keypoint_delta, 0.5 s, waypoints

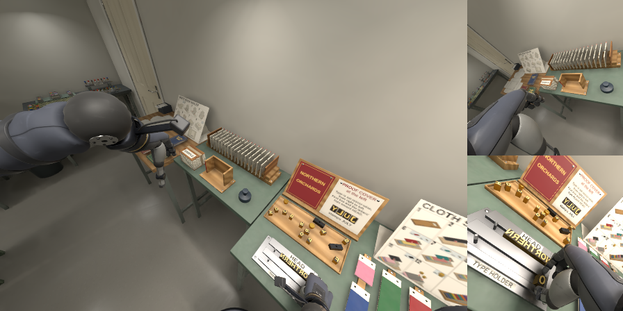R 251 721 111, 0 100 1, 68 -1 73, 15, tips 15 26 124, 15 68 125, 7 43 71, -10 41 63, -21 39 57. L -182 297 307, 0 100 0, 10 0 -100, 96, tips 15 12 123, 21 -106 124, 4 -106 125, -13 -107 122, -28 -104 102. Base. Camera 1617, 0 65 76, 100 0 0

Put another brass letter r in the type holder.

R505481514502500503496500497t500500500i500499500m500500502r500499502l500500501 L500500500
